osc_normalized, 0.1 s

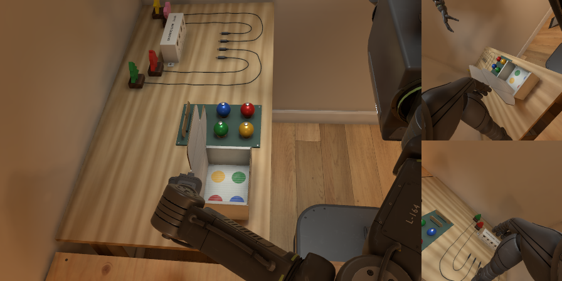R 391 -423 458, 0 0 -100, 100 0 0, 81, tips 13 -10 103, 18 89 104, 3 90 105, -11 90 102, -24 88 86. L 508 270 273, 24 -3 -97, 5 100 -1, 81, tips 13 10 103, 18 -89 104, 3 -90 105, -11 -90 102, -24 -88 86. Base. Camera 344 646 983, 15 -61 -78, -99 -12 -10

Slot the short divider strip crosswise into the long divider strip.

[0.000, 0.000, 0.000, 0.000, 0.000, 0.000, -1.00, 0.000, 0.000, 0.000, 0.000, 0.000, 0.000, 0.000, 0.000, 0.000, 0.000, 0.000, 0.000, 0.000, 0.000, 0.000, -0.019, 0.034, -0.016, -0.001, -0.033, -0.030, -1.00, 0.000, 0.000, 0.000, 0.000, 0.000, 0.000, 0.000, 0.000, 0.000, 0.000, 0.000, 0.000, 0.000, 0.000, 0.000, 0.000, 0.000, 0.000]
